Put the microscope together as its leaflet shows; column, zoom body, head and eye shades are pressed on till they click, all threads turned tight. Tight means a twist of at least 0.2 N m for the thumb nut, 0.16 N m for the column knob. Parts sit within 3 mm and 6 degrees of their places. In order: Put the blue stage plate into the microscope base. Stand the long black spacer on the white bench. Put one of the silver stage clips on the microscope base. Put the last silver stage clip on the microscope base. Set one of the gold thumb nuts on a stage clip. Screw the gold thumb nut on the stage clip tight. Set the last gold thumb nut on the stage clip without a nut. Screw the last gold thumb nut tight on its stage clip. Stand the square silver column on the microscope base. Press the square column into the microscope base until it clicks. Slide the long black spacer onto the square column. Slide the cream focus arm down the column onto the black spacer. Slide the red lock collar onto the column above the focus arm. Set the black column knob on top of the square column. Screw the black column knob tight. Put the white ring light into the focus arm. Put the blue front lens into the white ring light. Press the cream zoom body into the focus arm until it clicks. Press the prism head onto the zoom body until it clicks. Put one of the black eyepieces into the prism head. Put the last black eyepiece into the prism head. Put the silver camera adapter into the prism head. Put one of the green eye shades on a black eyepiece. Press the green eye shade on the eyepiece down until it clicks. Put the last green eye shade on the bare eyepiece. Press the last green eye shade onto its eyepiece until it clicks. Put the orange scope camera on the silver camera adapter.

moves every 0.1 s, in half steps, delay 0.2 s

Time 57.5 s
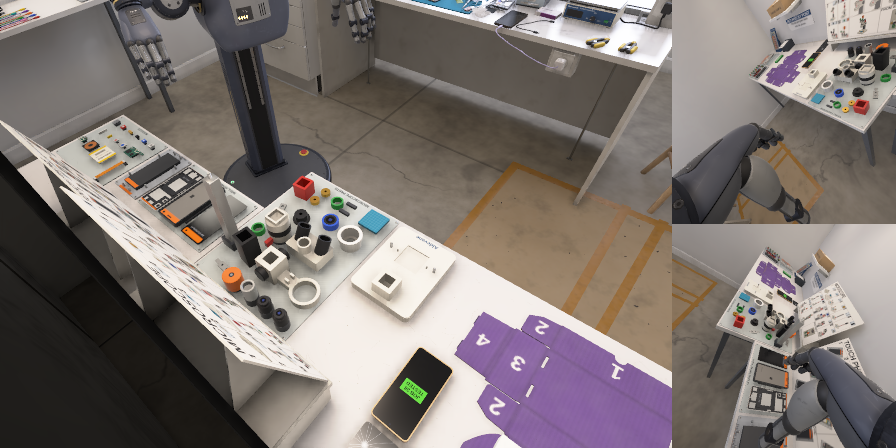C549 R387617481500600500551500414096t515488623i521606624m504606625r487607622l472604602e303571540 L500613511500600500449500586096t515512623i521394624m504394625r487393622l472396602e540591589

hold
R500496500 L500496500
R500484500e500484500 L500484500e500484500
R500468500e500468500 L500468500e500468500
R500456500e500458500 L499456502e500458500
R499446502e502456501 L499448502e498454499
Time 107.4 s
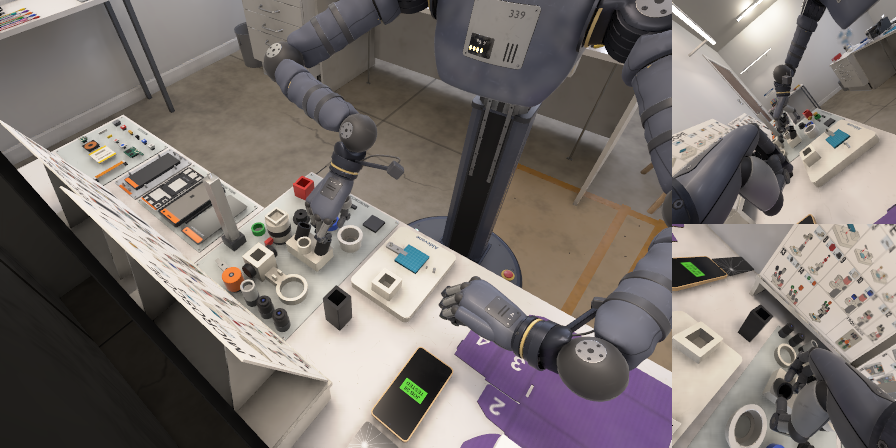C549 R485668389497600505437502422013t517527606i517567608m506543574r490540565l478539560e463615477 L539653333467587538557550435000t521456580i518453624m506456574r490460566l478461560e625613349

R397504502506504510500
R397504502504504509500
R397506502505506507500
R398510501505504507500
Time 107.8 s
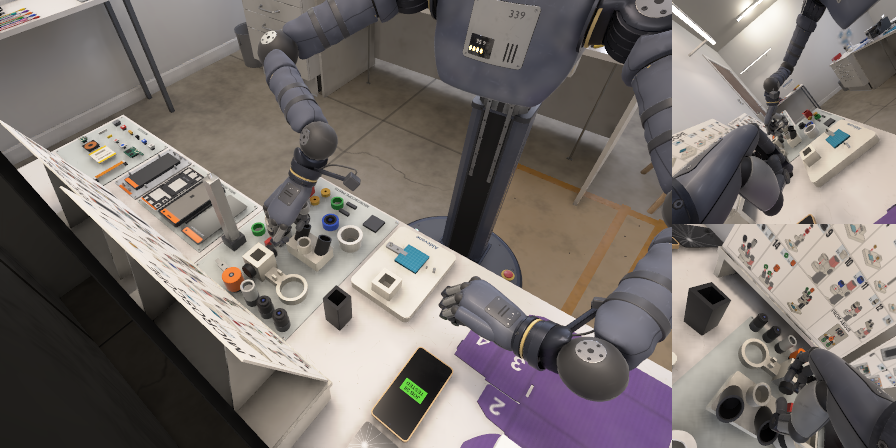C549 R462669388491599509434501424013t517527606i517567608m506543574r490540565l478539560e460610481 L539653333468587538557550435000t521456580i518453624m506456574r490460566l478461560e625613349

R399516499503504506500e499492481
R402524498503504506500
R410540496503502506500
R424556495503502506500
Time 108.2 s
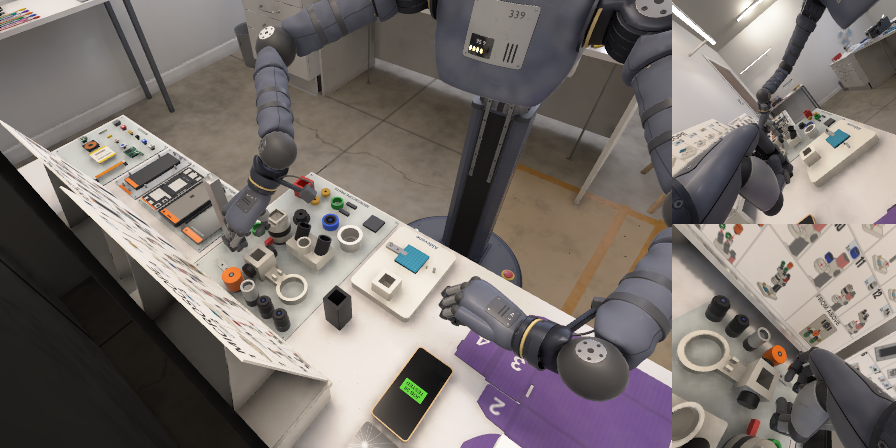C549 R440672387487598513432501427013t517527606i517567608m506543574r490540565l478539560e459608481 L539653333468587538557550435000t521456580i518453624m506456574r490460566l478461560e625613349

R447564495
R475558492501502503500
R493536496
hold
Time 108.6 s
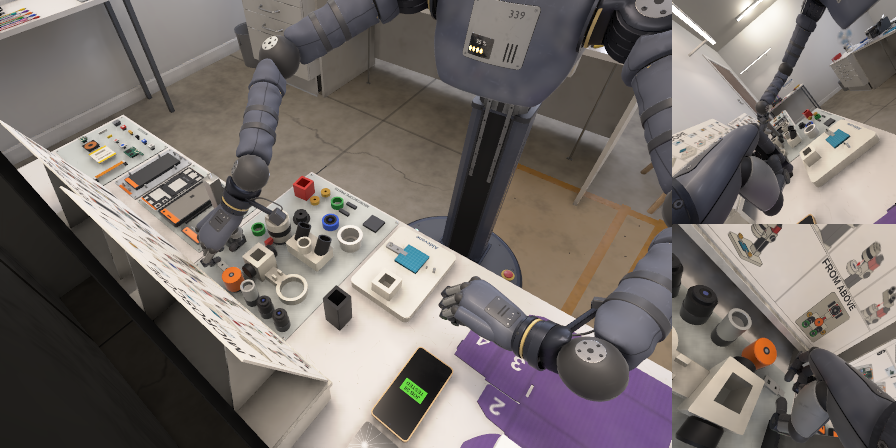C549 R425683386484598515431500428013t517527606i517567608m506543574r490540565l478539560e462611475 L539653333468587538557550435000t521456580i518453624m506456574r490460566l478461560e625613349

R503500502
hold
hold
hold
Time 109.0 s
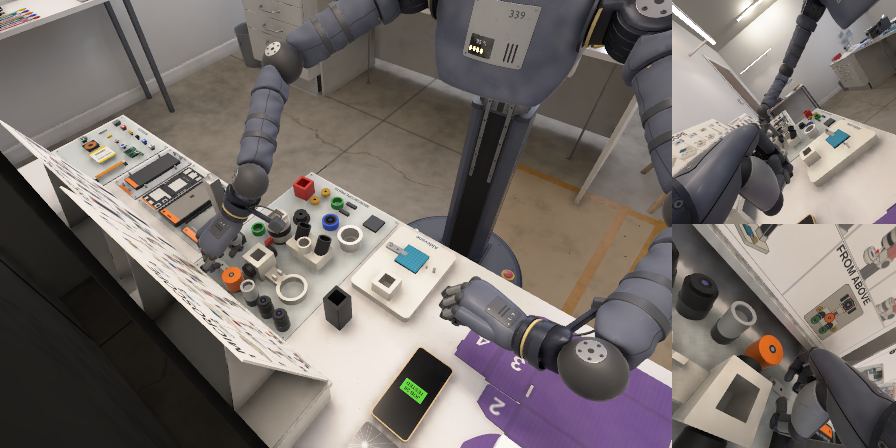C549 R424686385484597516430500428013t517527606i517567608m506543574r490540565l478539560e463613473 L539653333468587538557550435000t521456580i518453624m506456574r490460566l478461560e625613349

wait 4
R499512497
R497522494
R499526495
R498524499
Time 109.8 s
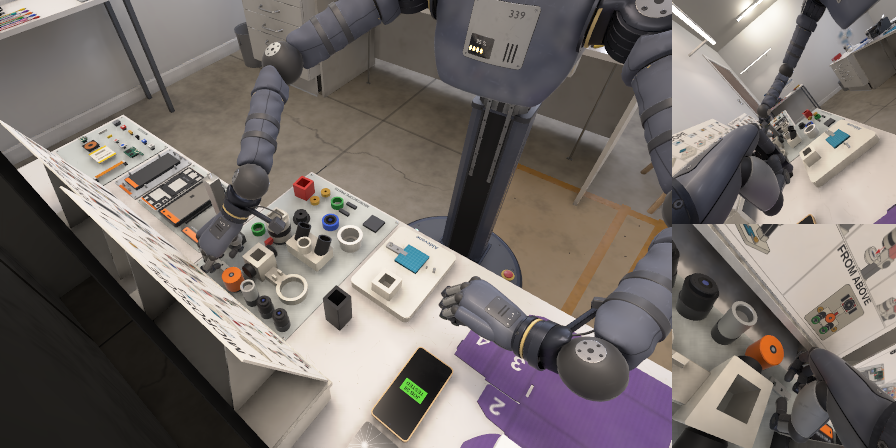C549 R424686385484597515430500428013t517527606i517567608m506543574r490540565l478539560e463613472 L539653333468587538557550435000t521456580i518453624m506456574r490460566l478461560e625613349

hold
R502506504
Rt500504500i500497501
Rt500505500i500496501
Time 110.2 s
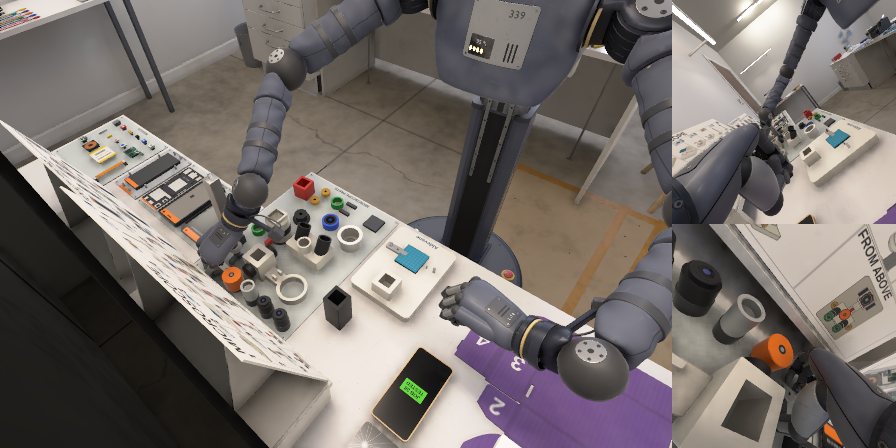C549 R423690383484597515430500428013t517527606i518567607m506543574r490540565l478539560e465615470 L539653333467587538557550435000t521456580i518453624m506456574r490460566l478461560e625613349

hold
Ri500496501
Ri500495500
Rt500501500
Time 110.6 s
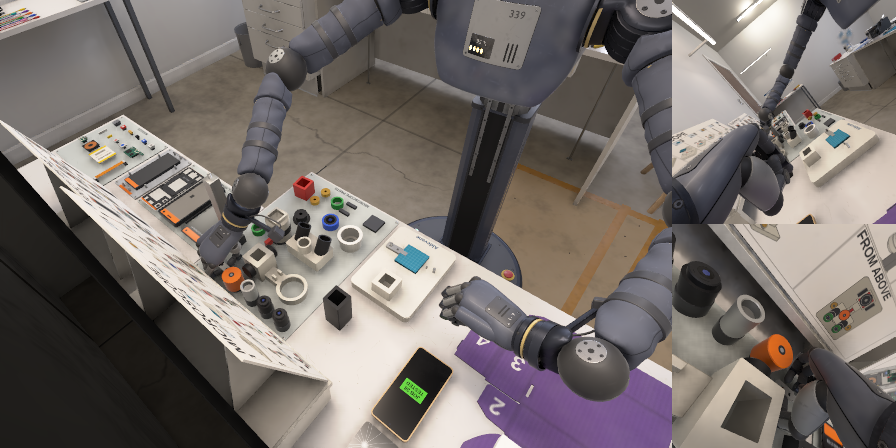C549 R423690383483597515430499428008t517531606i518565607m506543574r490540565l478539560e465615470 L539653333467587538557550435000t521456580i518453624m506456574r490460566l478461560e625613349

Rt500502500i500495500
Rt500503500i500500501
Rt500500499i500499500
Rt501502498i501497498m500500497r500501498l501500497
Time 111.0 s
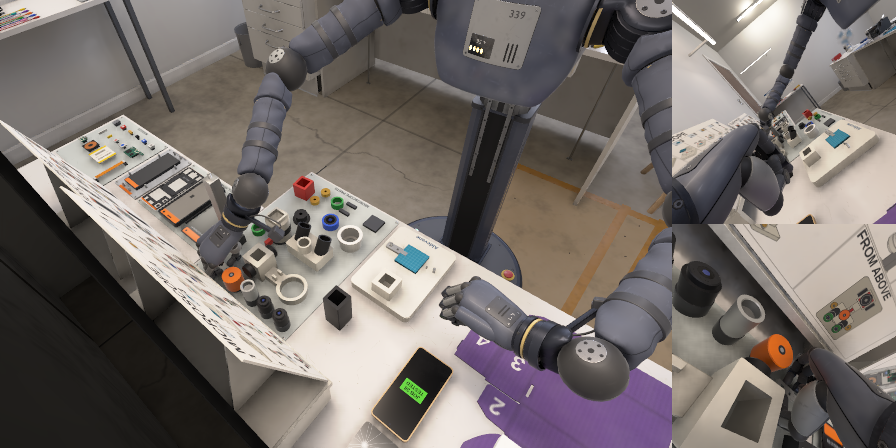C549 R423690383483597515430499428005t517533606i518561607m506543574r490540565l478539560e465615470 L539653333467587538557550435000t521456580i518453624m506456574r490460566l478461560e625613349

Rr500500497
Rm500500497r500500497
Ri500497500m500500497r500500497l500500498
Rm500500497r500500497l500500498
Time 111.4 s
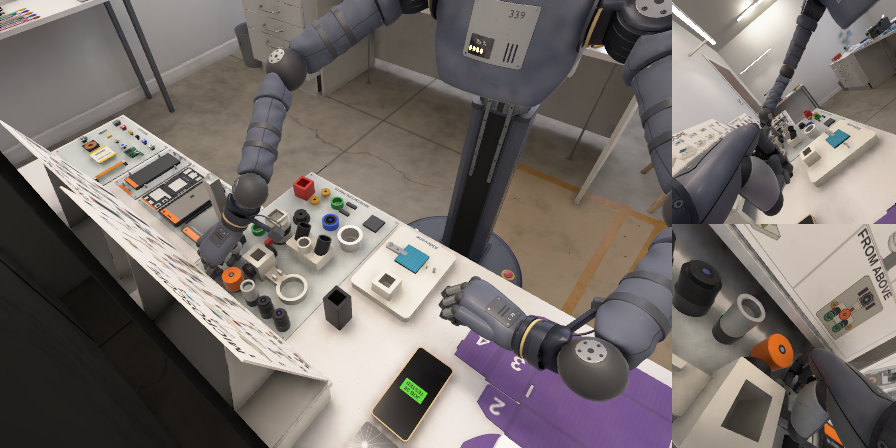C549 R423691383484597515430499428004t518533605i518561606m506543571r490540563l479539557e465615470 L539653333468587538557550435000t521456580i518453624m506456574r490460566l478461560e625613349

Rm500500497l500501498
R504504505t500503499i501496499m500500497r500501497l501501498
R505498507
R507492508m500501498l500501498
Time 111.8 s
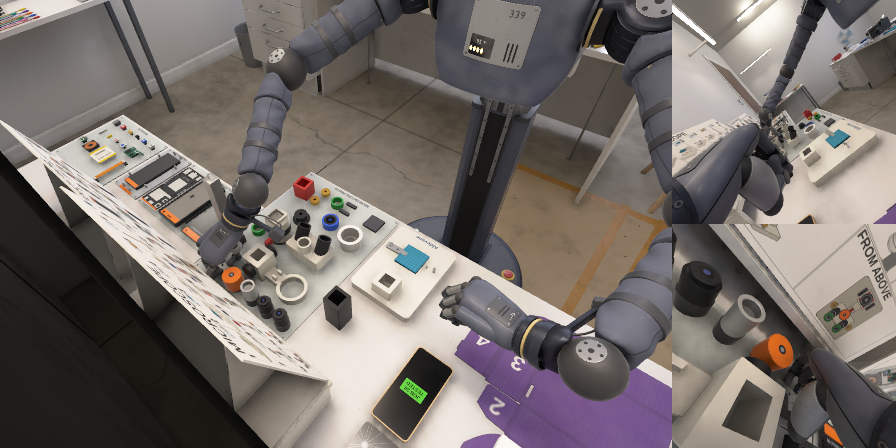C549 R423690383484597515430499428004t518533606i518561607m506543568r490540560l479540555e465615470 L539653333467587538557550435000t521456580i518453624m506456574r490460566l478461560e625613349

R505484507t500502499i500497499m500501498r499501499
R506480506i500498499m500501500e498488492
R506480506t500501499m500500501r500501501l500499501
R506478506m500500502r500500502
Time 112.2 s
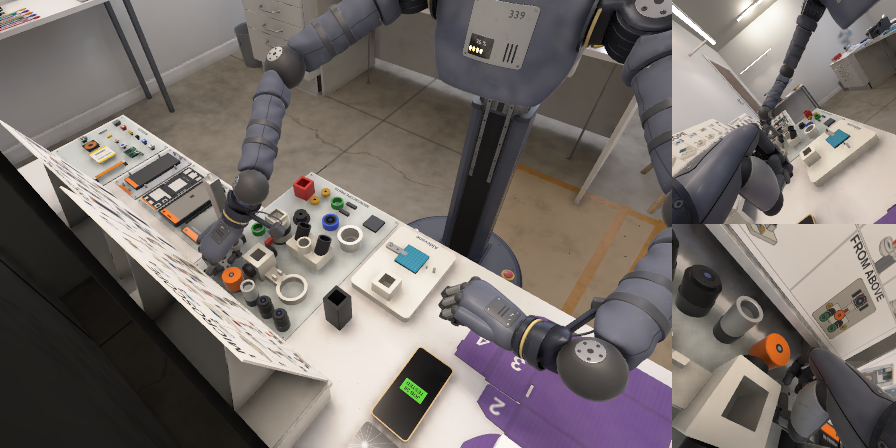C549 R424688384484597515430500428004t518533606i518560607m506544565r490541558l479541553e464614471 L539653333468587538557550435000t521456580i518453624m506456574r490460566l478461560e625613349

R509464505l500499502
R517446507500498500500
R537428508
R562422504
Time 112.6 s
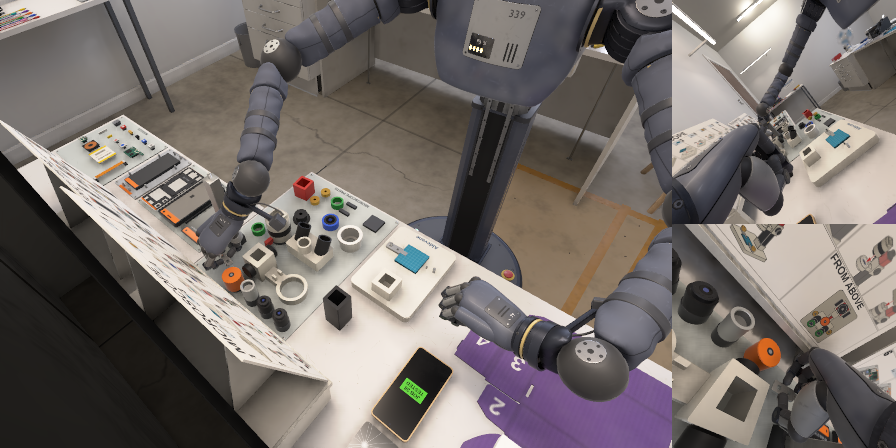C549 R425682385484597515431500428004t518533606i518560607m506544567r490541560l478540554e463611473 L539653333468587538557550435000t521456580i518453624m506456574r490460566l478461560e625613349

R585436497e494482494
R599460493e500492484
R608484489t500502500i501497499m500499501l501500500e507506472
R612500487501498498500e513516461
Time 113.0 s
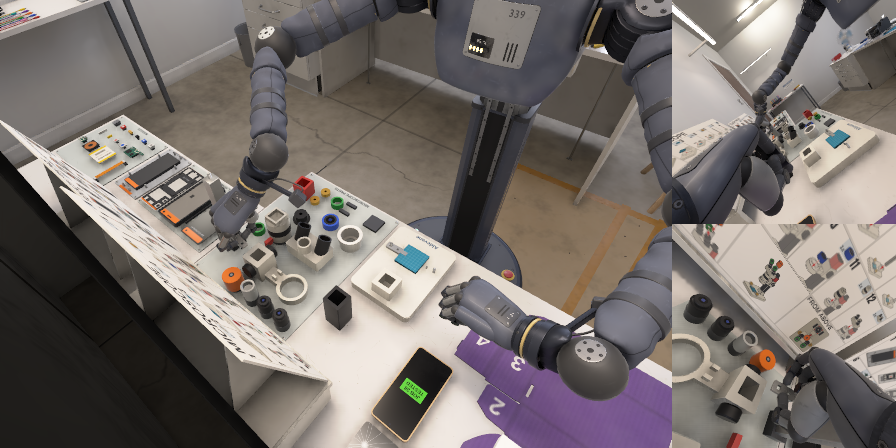C549 R439668385483597515431499428004t518533606i518560607m506544567r490541560l478540555e460607478 L539653333468587538557550435000t521456580i518453624m506456574r490460566l478461560e625613349

R612508487t500503499i501496498m500500499r500500499l501501499e519524456
R613508485t500504498e522524450
R612510487t500503498i500497499e525524445
R612512487500498500500e529526443
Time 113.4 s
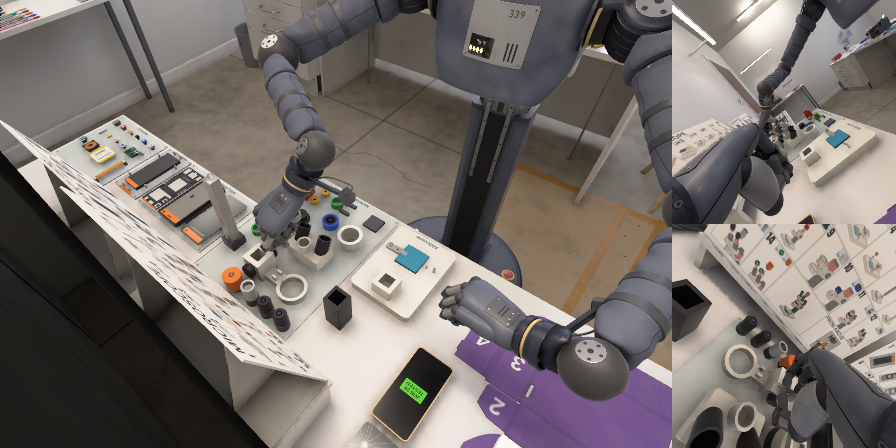C549 R462667383484597515432500427004t518533607i519559607m506544567r490541560l479540554e461609473 L539653333468587538557550435000t521456580i518453624m506456574r490460566l478461560e625613349

R612512487e534528441
R612512487500498500500t500502499i500498499m500500501e540528440
R610510486r500500501l500499501e543526437
R610510486i500497499
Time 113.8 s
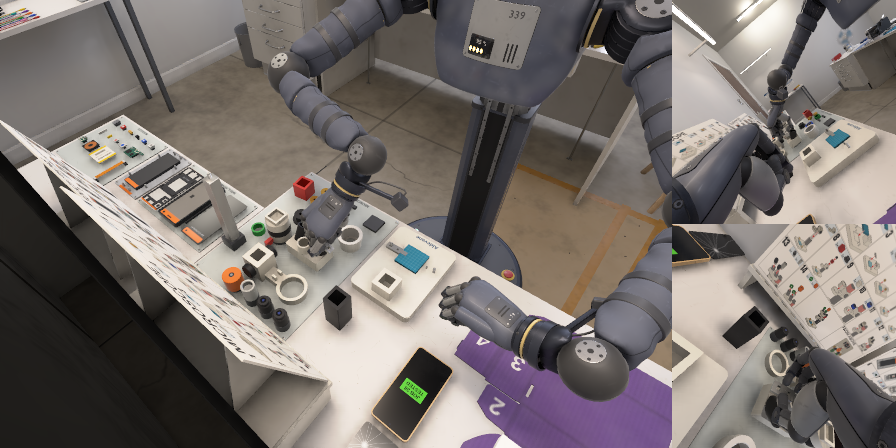C549 R486669380483598515432499426004t518533606i518560608m506544566r490541559l479541554e467614463 L539653333468587538557550435000t521456580i518453624m506456574r490460566l478461560e625613349

R610510486501498498500
R610512486
R611514488e566522439
R611514488
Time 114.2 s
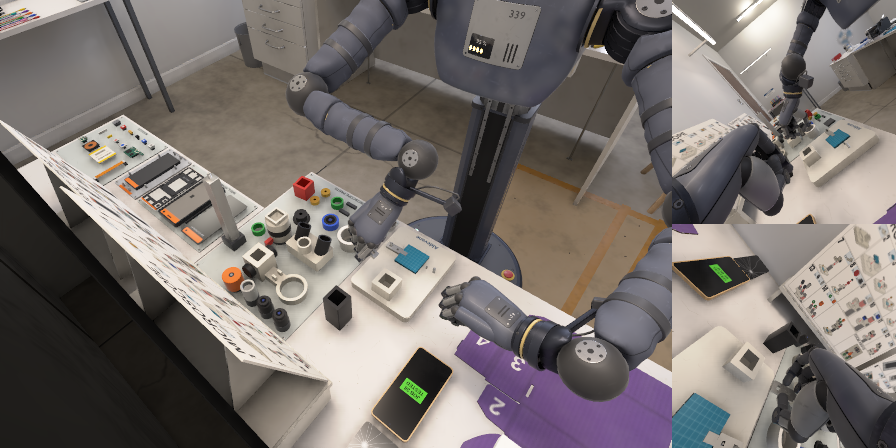C549 R509671377484598515433500426004t518533606i518560608m506544567r490541560l478540555e477620451 L539653333468587538557550435000t521456580i518453624m506456574r490460566l478461560e625613349

R608516486500498500500
R599522488
R567532493
R534540497
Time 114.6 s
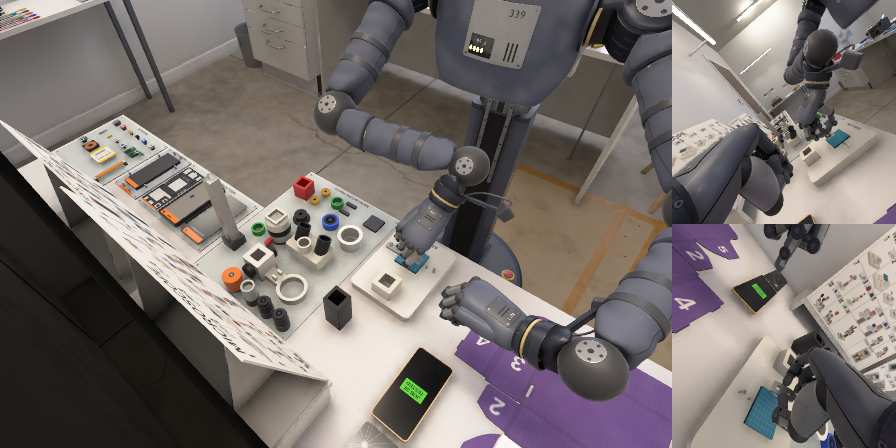C549 R532674374484598515434500425004t518533607i518560608m506544567r490541560l478540555e492626439 L539653333468587538557550435000t521456580i518453624m506456574r490460566l478461560e625613349

R511528502
hold
R499502502
hold
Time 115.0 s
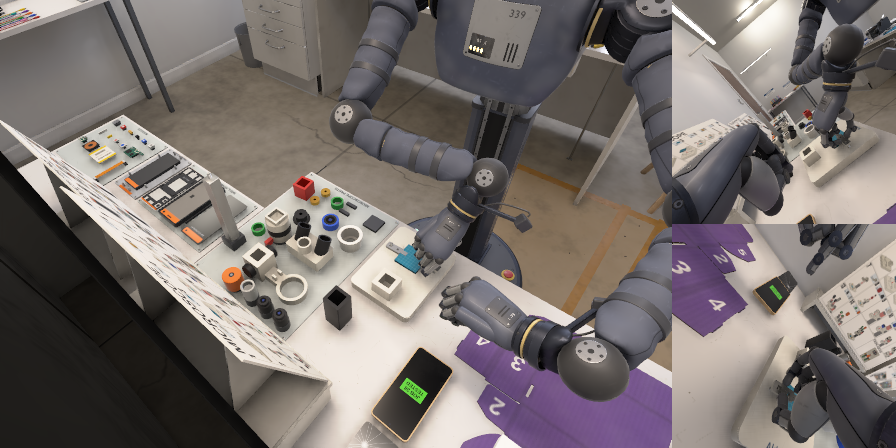C549 R539680374484598515434500425004t518533607i518560608m506544567r490541560l478540555e501629437 L539653333468587538557550435000t521456580i518453624m506456574r490460566l478461560e625613349

hold
hold
R501500503499500502500
hold
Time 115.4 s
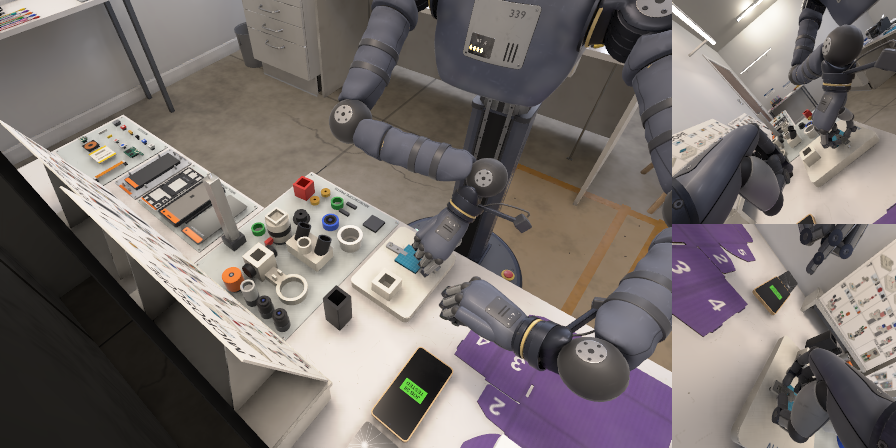C549 R539680373484598515434500425004t518533607i518560608m506544567r490541560l478540555e500630437 L539653333467587538557550435000t521456580i518453624m506456574r490460566l478461560e625613349

hold
hold
hold
hold
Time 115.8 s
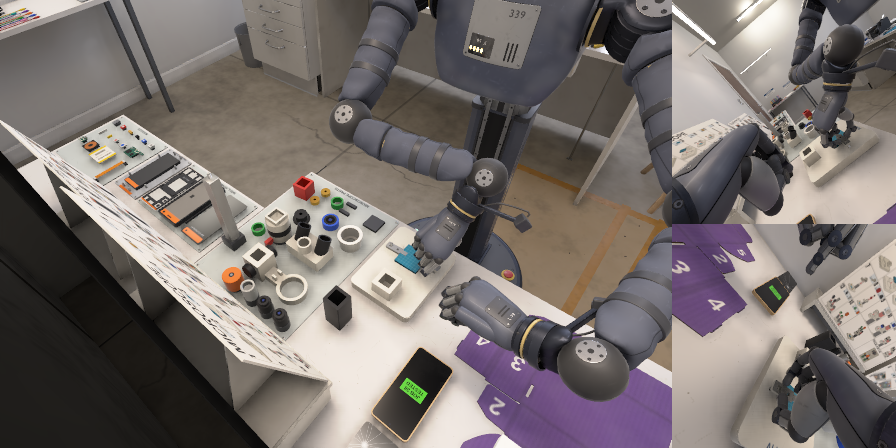C549 R539680374483597514434500425004t518533607i518560608m506544567r490541560l478540555e501630437 L539653333468587538557550435000t521456580i518453624m506456574r490460566l478461560e625613349

R499502502
hold
hold
hold
R501500503493500492500e484496507
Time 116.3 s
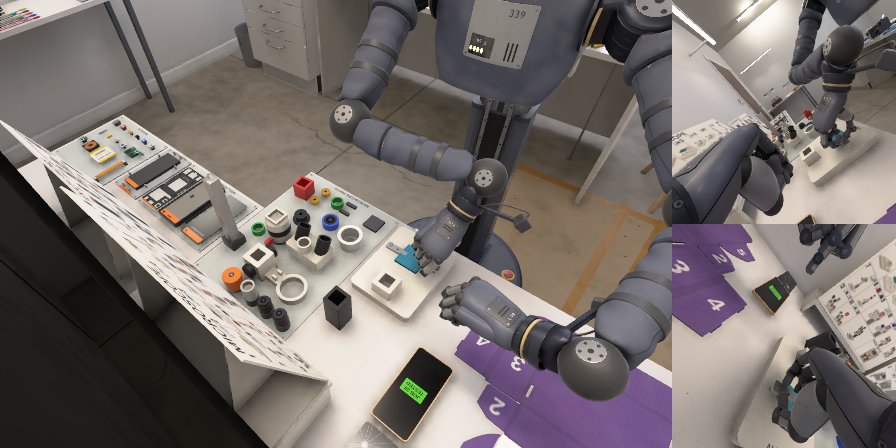C549 R539680373483597514434500425004t518533607i518560608m506544567r490541560l478540555e500630437 L539653333468587538557550435000t521456580i518453624m506456574r490460566l478461560e625613349

R498498503488500481500
R496496502485500478500
R498498503486500480500
R501500503491500488500
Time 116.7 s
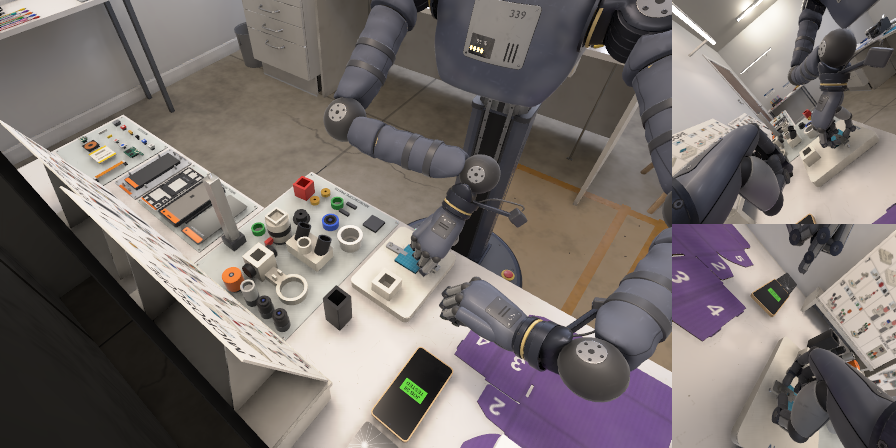C549 R538680373491599509434501425004t518533607i518560608m506544567r490541560l478540555e497630439 L539653333467587538557550435000t521456580i518453624m506456574r490460566l478461560e625613349

hold
hold
hold
R501500503
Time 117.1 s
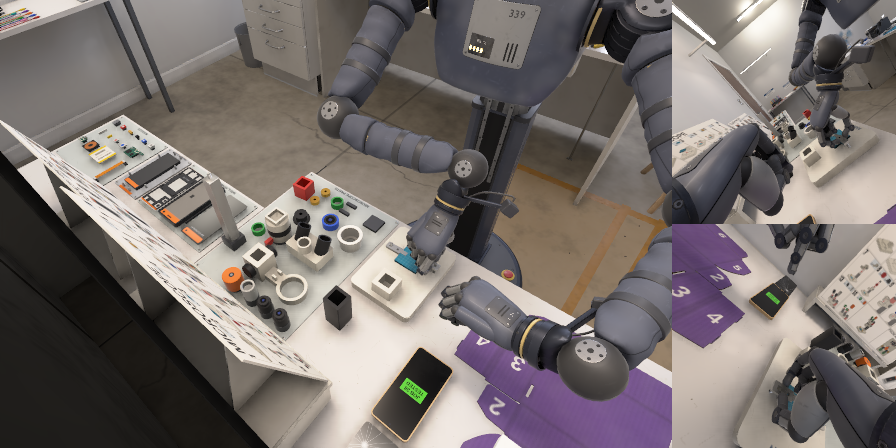C549 R539680373499600504434502425004t518533607i518560608m506544567r490541560l478540555e494631443 L539653333468587538557550435000t521456580i518453624m506456574r490460566l478461560e625613349

hold
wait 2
R501504503498502499500
R502506504
R502510504
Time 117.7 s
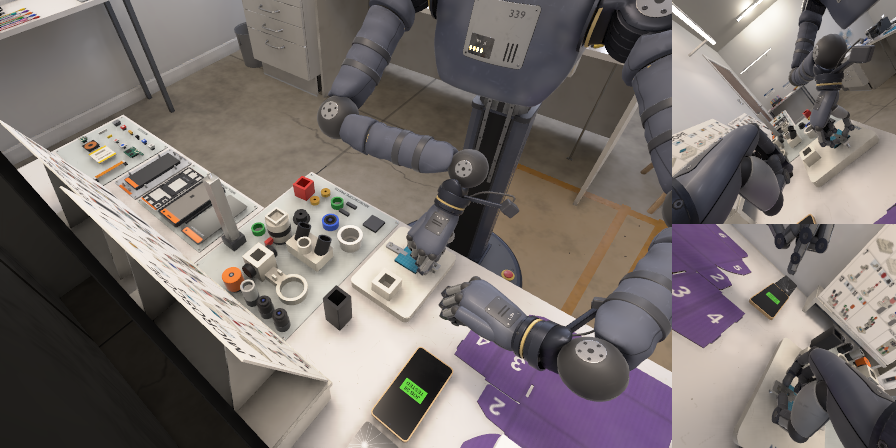C549 R539680373499600504434502425004t518533607i518560608m506544567r490541560l478540555e494631443 L539653333468587538557550435000t521456580i518453624m506456574r490460566l478461560e625613349

R503512502499500502500
R502514501
R501514503
R501510503
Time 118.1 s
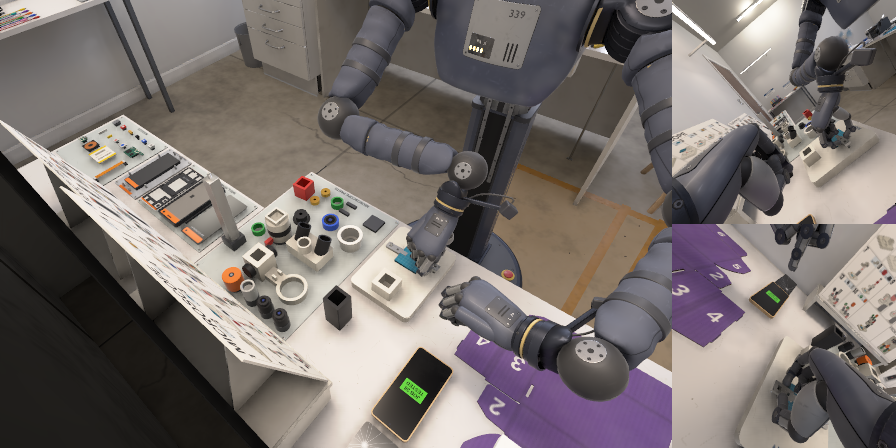C549 R539682373499600503433502425004t518533607i518560608m506544567r490541560l478540555e494632444 L539653333468587538557550435000t521456580i518453624m506456574r490460566l478461560e625613349

R501504503
hold
hold
hold
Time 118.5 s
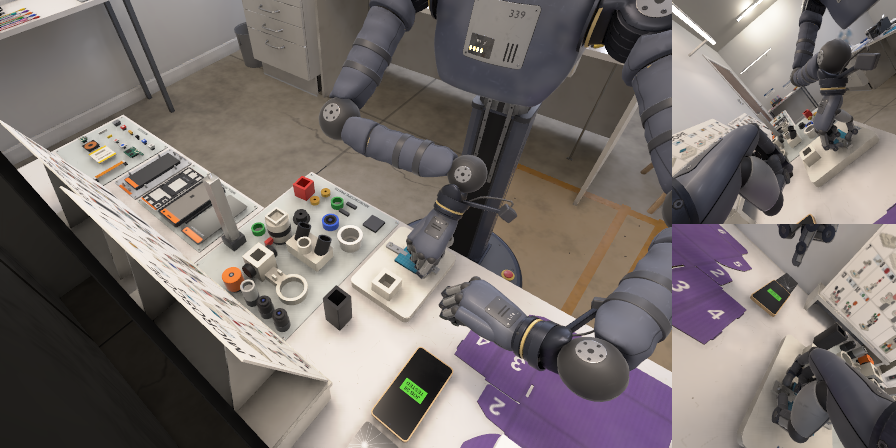C549 R539683373499600503433502425004t518533607i518560608m506544567r490541560l478540555e495633444 L539653333468587538557550435000t521456580i518453624m506456574r490460566l478461560e625613349

R502502501
R502504501
R503504499
hold
R502502501
R501502503i501498499m500500501
R501504503t500501500i500499500m500500501
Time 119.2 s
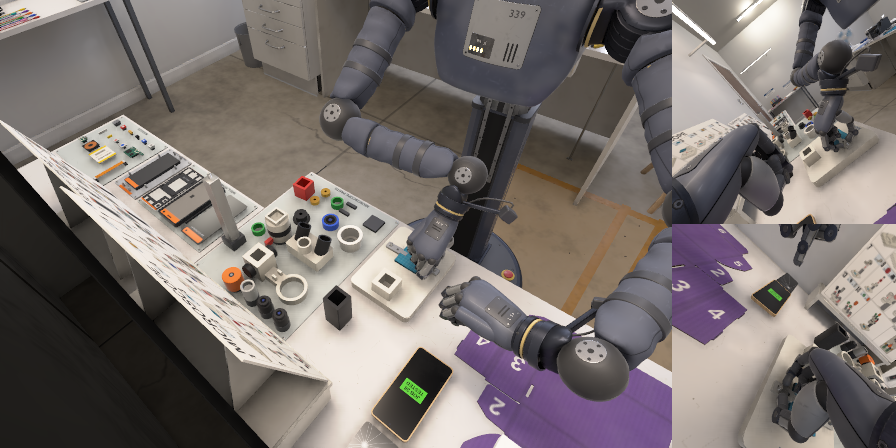C549 R539684373499600503433502426004t517533607i518560608m506544567r490541560l478540555e495633444 L539653333468587538557550435000t521456580i518453624m506456574r490460566l478461560e625613349

R501506503t500499500i500501500m500500499
Rt500497500i499502500m500500499
Rt500496500i499504500
Rt500496500i499506500m500500503r500500502l500500502
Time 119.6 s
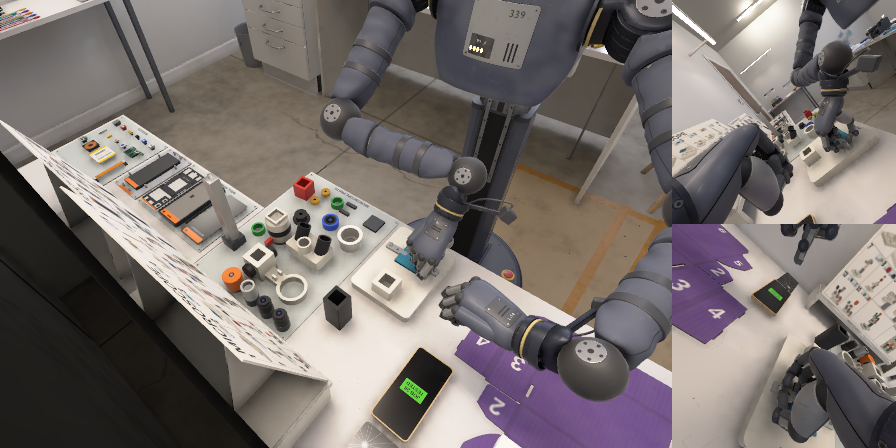C549 R539684373499600503433502425004t517533607i518560608m506544568r490541560l478540555e495633444 L539653333468587538557550435000t521456580i518453624m506456574r490460566l478461560e625613349

Rm500500505r500498503l500499503
Rm500500505r500499504l501499504
Rm500500504r500499503
R501498503r500500502
